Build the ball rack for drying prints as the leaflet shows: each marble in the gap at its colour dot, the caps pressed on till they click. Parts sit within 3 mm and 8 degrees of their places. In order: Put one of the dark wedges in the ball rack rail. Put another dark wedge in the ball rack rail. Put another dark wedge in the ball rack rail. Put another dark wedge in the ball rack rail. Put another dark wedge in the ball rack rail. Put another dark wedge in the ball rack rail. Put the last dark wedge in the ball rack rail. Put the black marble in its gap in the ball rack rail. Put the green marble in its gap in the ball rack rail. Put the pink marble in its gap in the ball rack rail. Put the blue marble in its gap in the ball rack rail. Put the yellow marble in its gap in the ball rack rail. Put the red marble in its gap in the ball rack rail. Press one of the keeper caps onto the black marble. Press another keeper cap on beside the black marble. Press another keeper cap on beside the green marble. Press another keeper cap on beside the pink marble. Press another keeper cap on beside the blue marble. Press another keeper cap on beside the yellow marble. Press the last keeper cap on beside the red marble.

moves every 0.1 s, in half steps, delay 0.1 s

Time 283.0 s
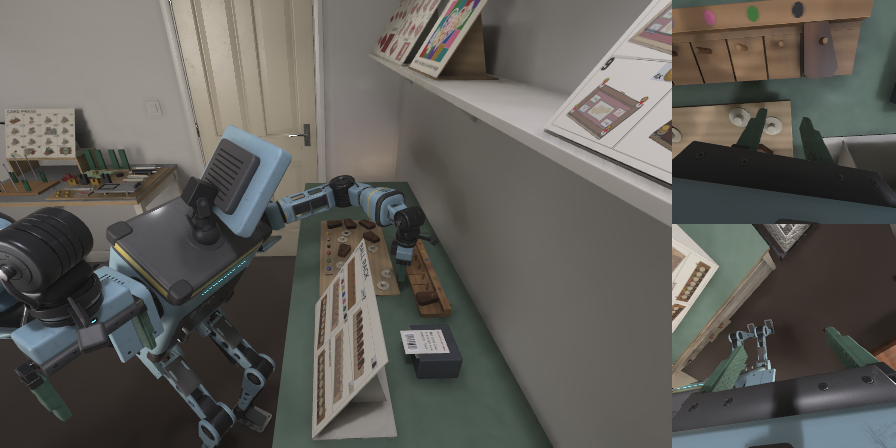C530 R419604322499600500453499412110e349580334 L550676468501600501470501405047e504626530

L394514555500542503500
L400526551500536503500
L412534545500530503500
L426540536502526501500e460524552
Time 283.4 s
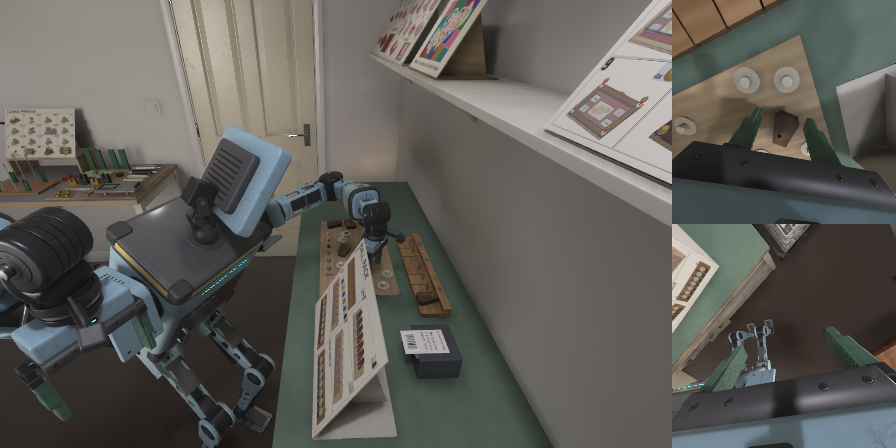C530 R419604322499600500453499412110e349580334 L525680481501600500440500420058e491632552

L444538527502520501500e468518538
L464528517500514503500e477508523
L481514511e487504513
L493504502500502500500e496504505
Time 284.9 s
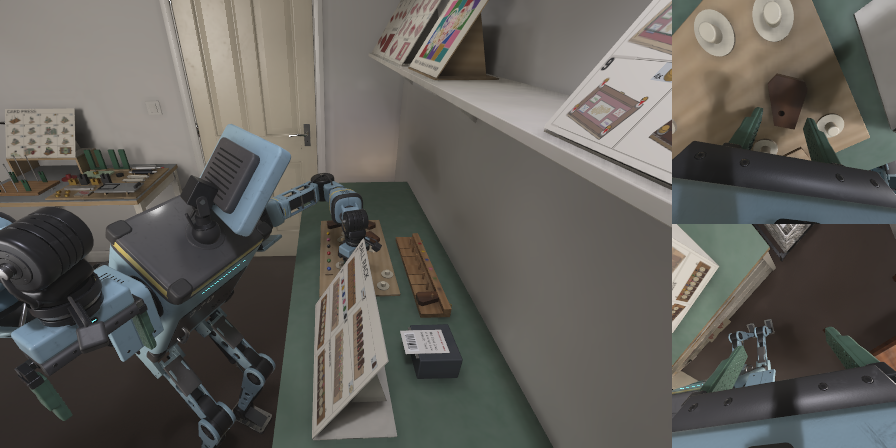C530 R419604322499600500453499412110e349580334 L514690487499600500429500429058e485636559

L500518500
hold
L500502500
L500500500498500499460
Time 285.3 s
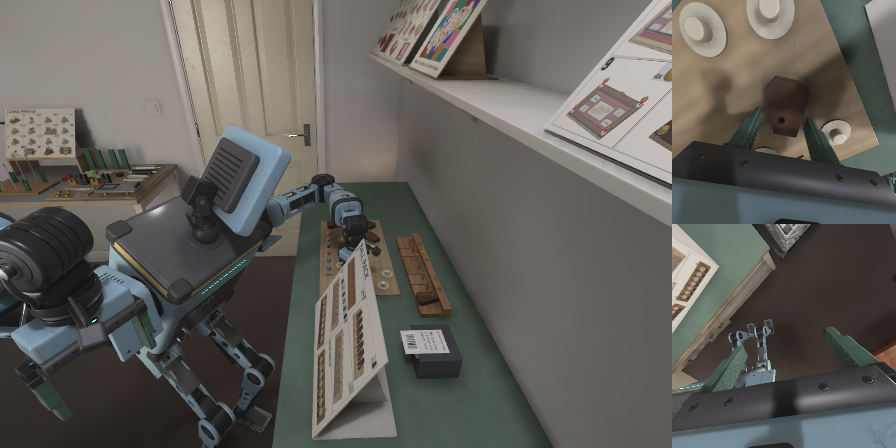C530 R419604322499600500453499412110e349580334 L514694487499600500429500430058e485637559

L500500500500500500460
L500500500500500500460
L500500500500500500460
hold
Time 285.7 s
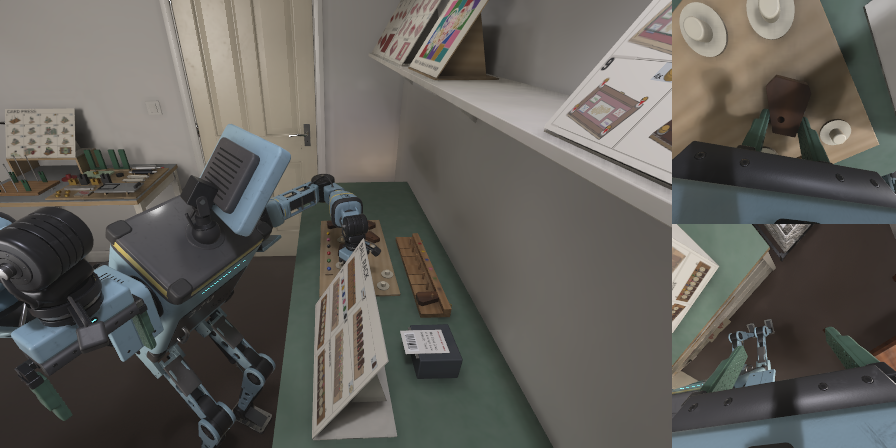C530 R419604322499600500453499412110e349580334 L514694487500600500429500430038e485637559

hold
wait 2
L500488500
L500474500
L503456500
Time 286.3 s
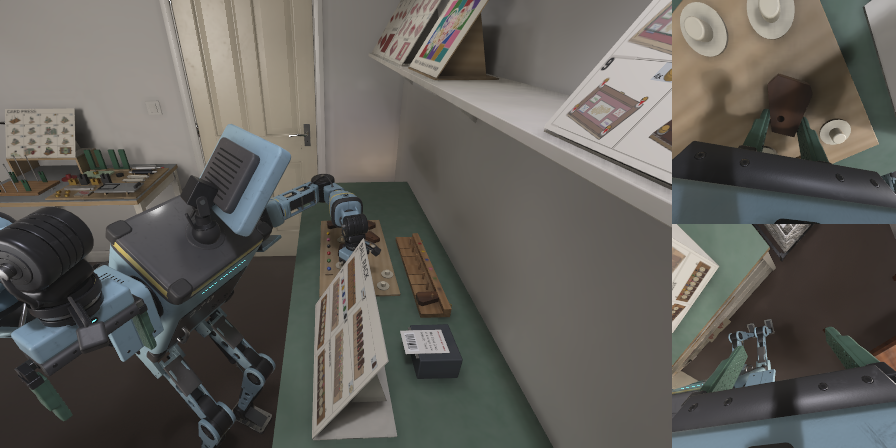C530 R419604322499600500453499412110e349580334 L514693487500600500429500430037e485637559

L507448498
L514456495500512500500
L522470492500526500500
L543474488500546500500
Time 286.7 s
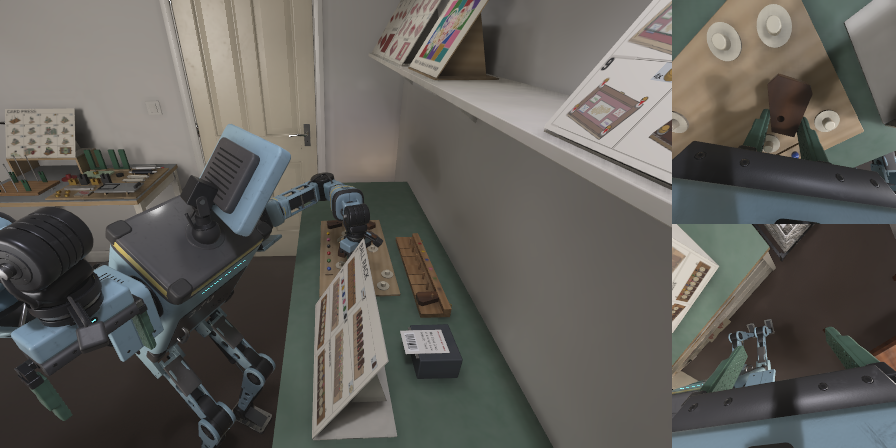C530 R419604322499600500453499412110e349580334 L516682486500600500424500435037e486634557

L561474484500562500500e527480468
L566480480500564500500e531474461
L563486481501556498500e528482464
L549490485501546498500
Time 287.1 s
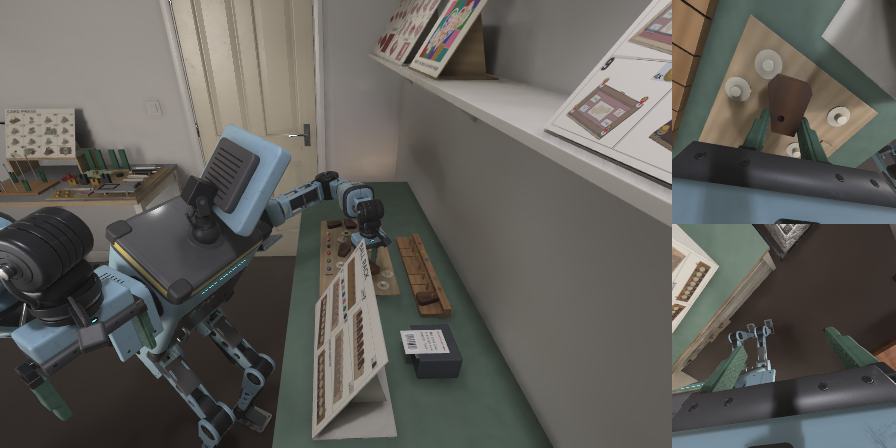C530 R419604322499600500453499412110e349580334 L527678483499600500405499467037e491631551

L540496488500542500500
L545498487500554500500
L559498483500570500500
L570498478500580500500
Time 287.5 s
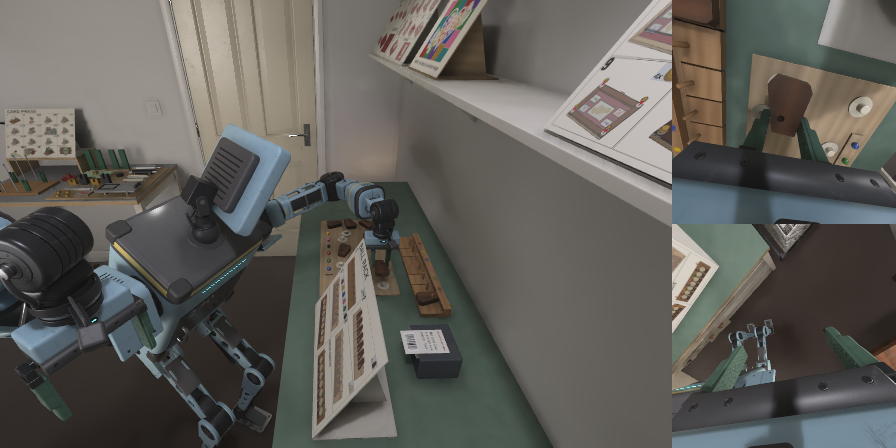C530 R419604322499600500453499412110e349580334 L539676479500600500401500511037e498629542

L573500478500582500500e529488446
L570502478500580500500
L562502482500572500500
L548504487498556499500
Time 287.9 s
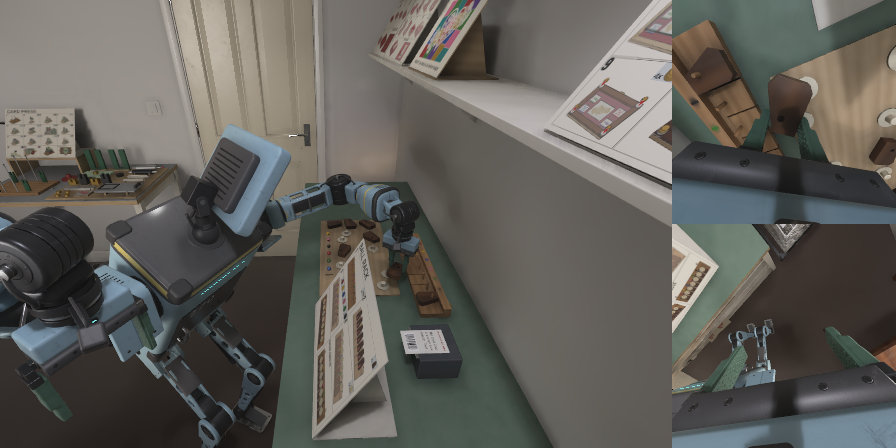C530 R419604322499600500453499412110e349580334 L553676475500600500420500560037e502628533

L540504488498544499500
L548508487500546500500
L560512481500556500500
L567518479500564500500
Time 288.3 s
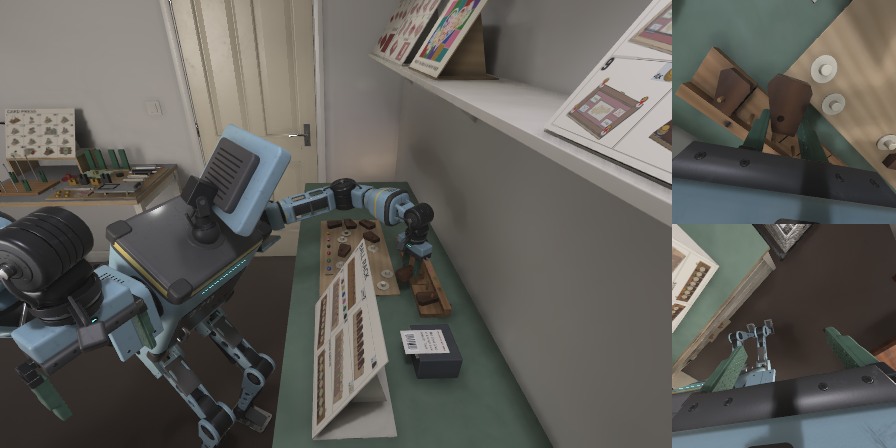C530 R419604322499600500453499412110e349580334 L565677472500600500454500589037e508629520

L563520481500564500500
L545516487500548500500
L527508491500530500500
L512504497500514500500
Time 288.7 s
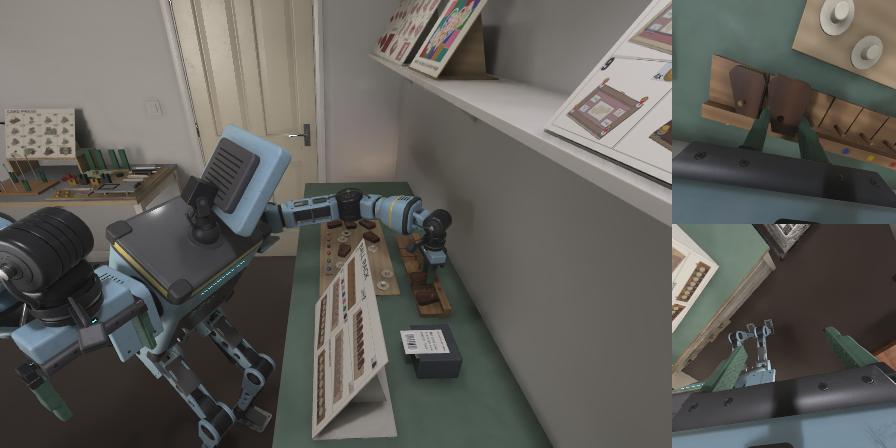C530 R419604322499600500453499412110e349580334 L577681468500600500492500600037e511632506

L504500498
hold
hold
hold
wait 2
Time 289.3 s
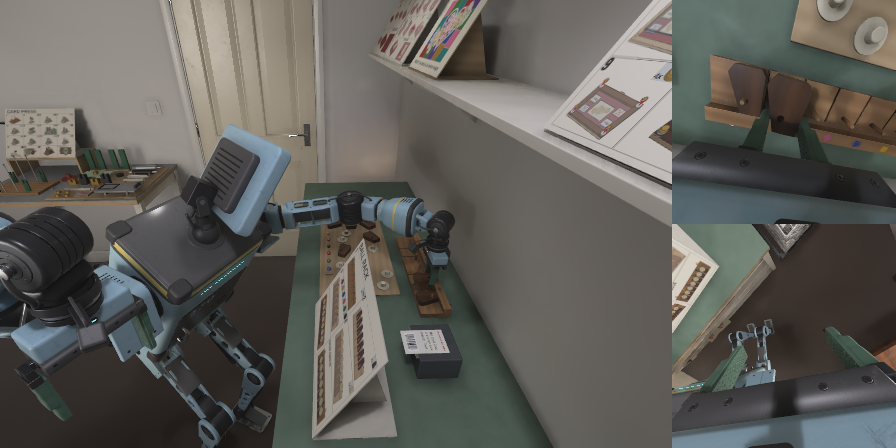C530 R419604322499600500453499412110e349580334 L578681468500600500496500600037e511632505

L502502501498498499500
L500506503498494499500
L500510503500490500500
L503512502500490500500
L502512501
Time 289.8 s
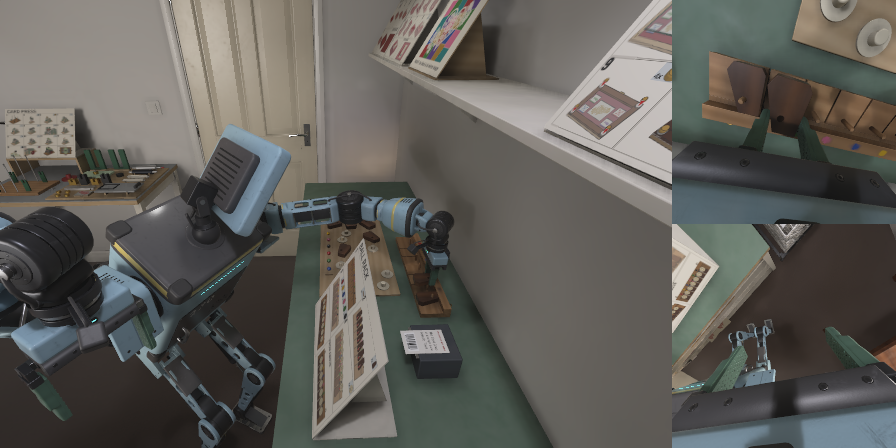C530 R419604322499600500453499412110e349580334 L578682468500600500492500600037e511632506

L500512500500498500500
L500512500
L500510500
L500510500
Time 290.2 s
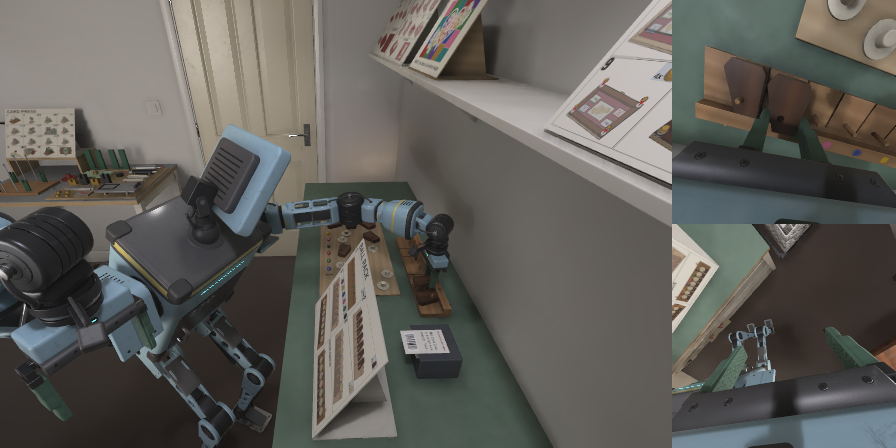C530 R419604322499600500453499412110e349580334 L578685468500600499489501599037e511634506

L500512500
L500512500
L500510500
L500510500
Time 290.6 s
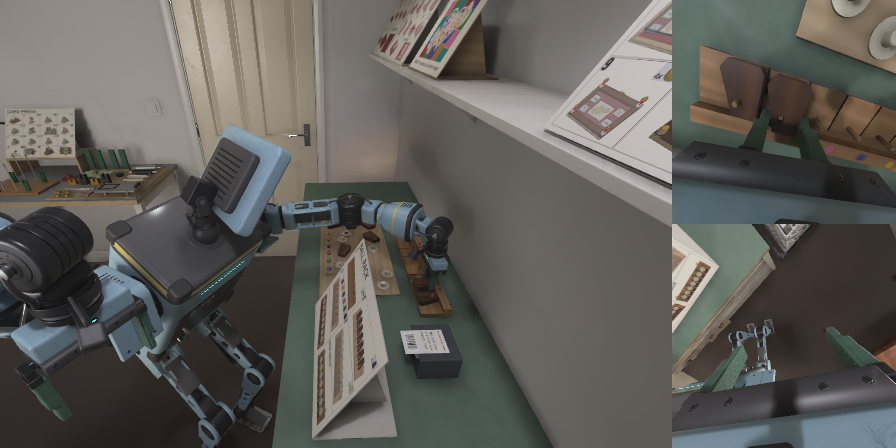C530 R419604322499600500453499412110e349580334 L578687468500600500489500599037e511635506

L500512500
L500512500
L500508500
L500504500
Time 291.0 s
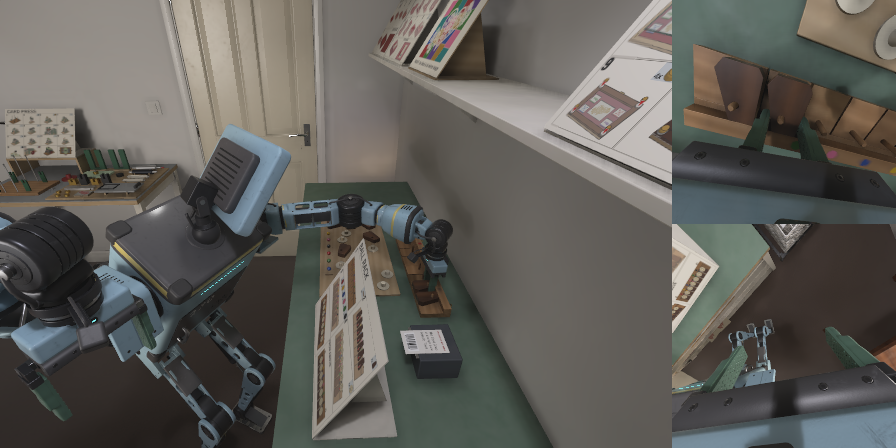C530 R419604322499600500453499412110e349580334 L578690468500600499489501599037e511636507

hold
hold
L500502500500500500510
L500502500500500500508
hold
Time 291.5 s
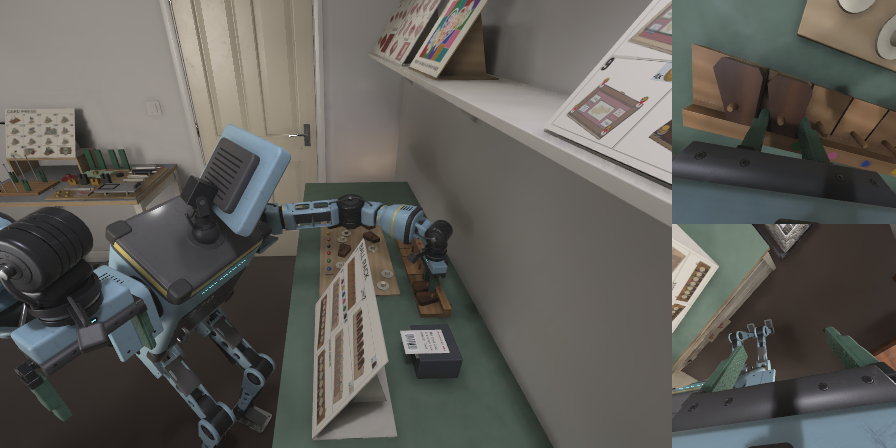C530 R419604322499600500453499412110e349580334 L578690468500600500489500599047e511636507

hold
L500494500
L500482500
L499462502
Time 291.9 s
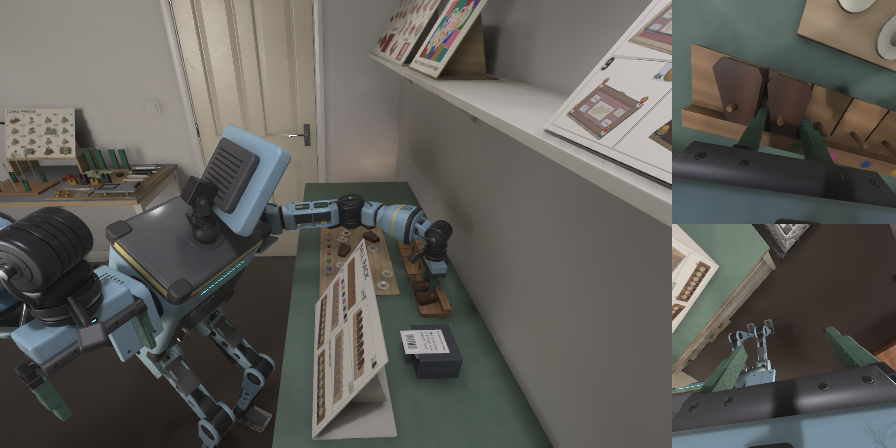C530 R419604322499600500453499412110e349580334 L578690468500600500489500599045e511636507

L494442505
L478438516500492500500
L453454534501482498500e483472578
L432476551503474500500e473482603
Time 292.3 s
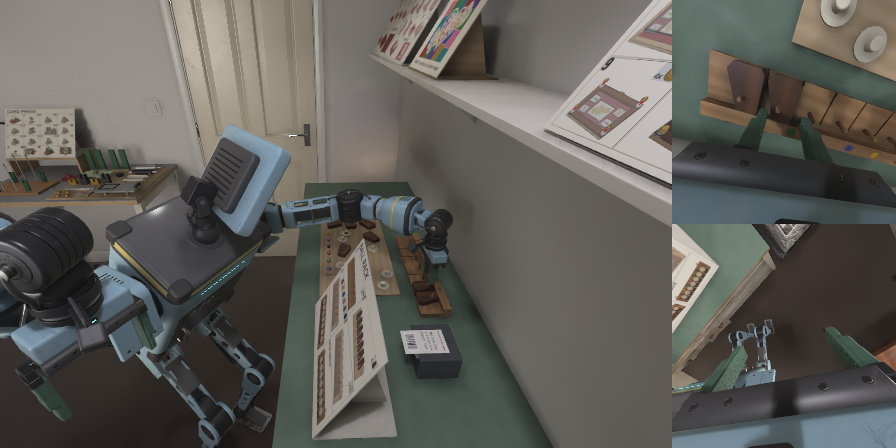C530 R419604322499600500453499412110e349580334 L576679469500600499487501599045e510631510

L417488562502468501500e462494615
L407492567499464502513e452502617
L401496572499462502500e444512614
L396498576500460500500e434514608
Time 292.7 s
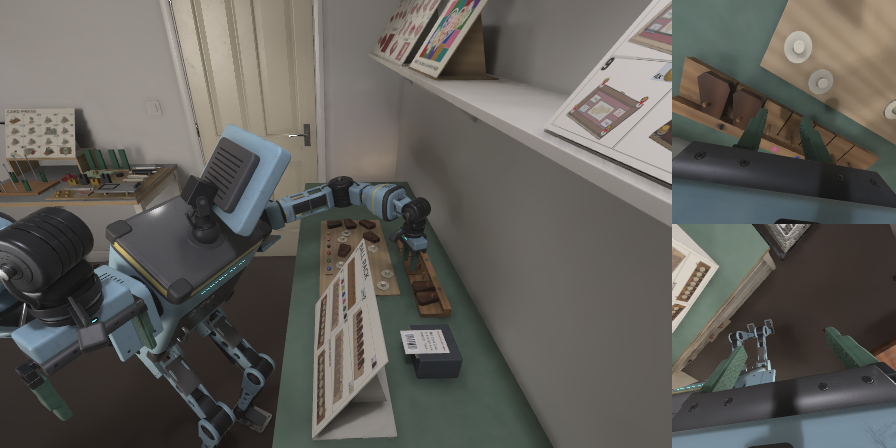C530 R419604322499600500453499412110e349579333 L556676484501600500461500592054e499630541

L394500577500458500500
L393502579500460503500
L394500577500460503500
L396506576502458501500
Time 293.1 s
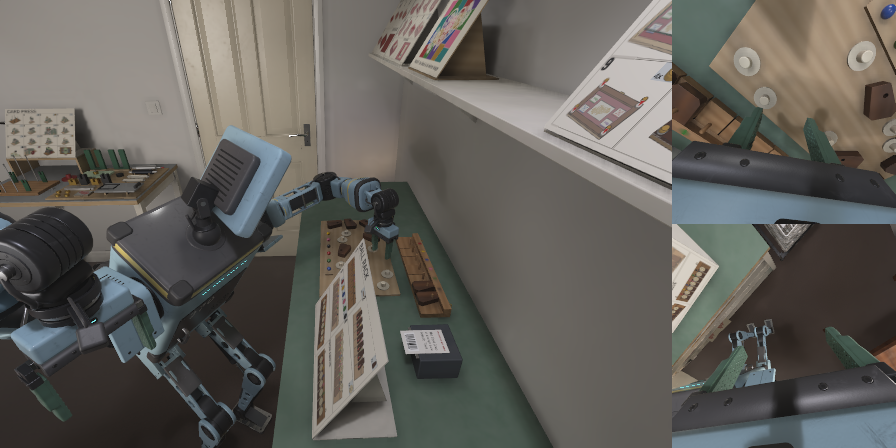C530 R419604322499600500453499412110e349580334 L536675499501600500439500579058e486634557

L398516573500460500500
L406528569499466502500
L418540560500470503500
L433544547500476503500e419522533
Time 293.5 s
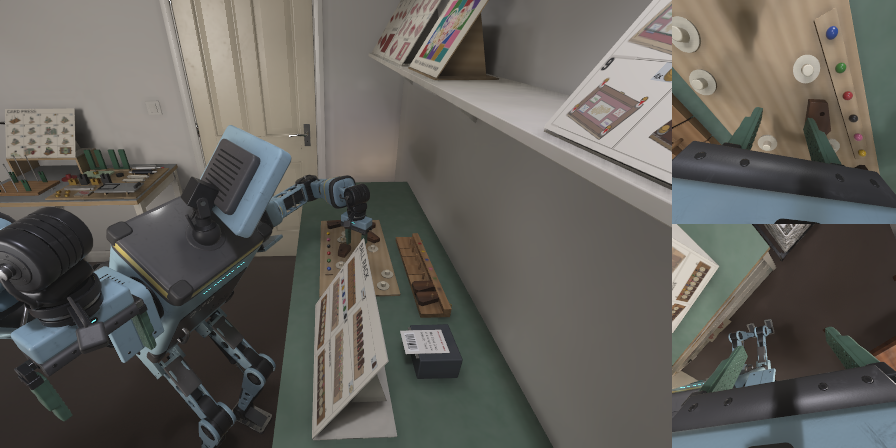C530 R419604322499600500453499412110e349580334 L512680516501600500417501556058e461646574

L454534533502482501500
L471522521502490501500
L487512510
L498504503500498500500
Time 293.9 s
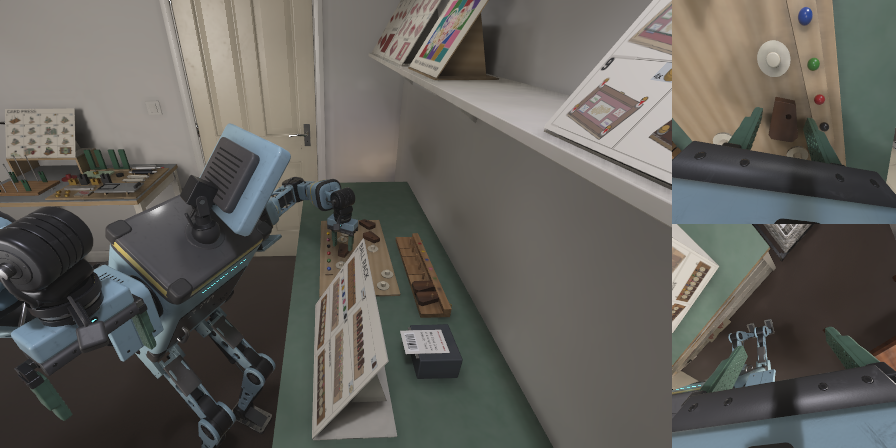C530 R419604322499600500453499412110e349580333 L504687522500600500412500547058e451648577

hold
hold
hold
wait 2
L501506498499500502500
